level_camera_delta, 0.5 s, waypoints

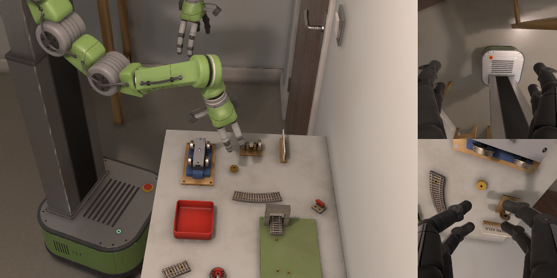R 71 1032 1136, 30 95 7, -24 0 97, 42, tips 19 -29 147, 18 29 147, -18 29 147, -18 -28 147. L -43 988 1567, 0 100 0, -38 0 -93, 126, tips 18 74 147, 18 -74 147, -18 -74 147, -18 74 147. Base. Camera 1148, 0 67 74, 100 -1 0

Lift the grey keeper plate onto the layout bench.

R464500502497591483500i500500500m500500500r500500500 L500500501500500500500 B500500500
